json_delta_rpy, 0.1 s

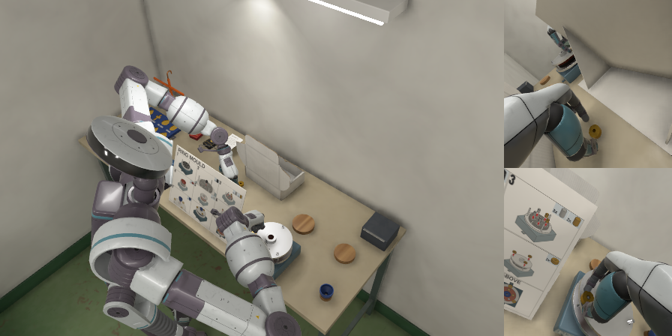R 402 126 935, 0 1 -100, 77 64 1, 9, tips 16 37 154, 27 78 155, 9 55 87. L 315 476 845, 0 0 -100, -42 91 0, 25, tips 21 -26 153, 22 -89 155, 9 -54 93. Base. Camera 388 -939 2440, 2 69 -72, 100 -7 -4

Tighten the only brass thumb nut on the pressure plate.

{"right": {"grip": 0.00, "thumb": {"thumb_x": -1.5, "thumb_y": -6.8, "thumb_z": 1.6}, "index": {"index_x": -1.7, "index_y": 6.8, "index_z": 1.5}}}
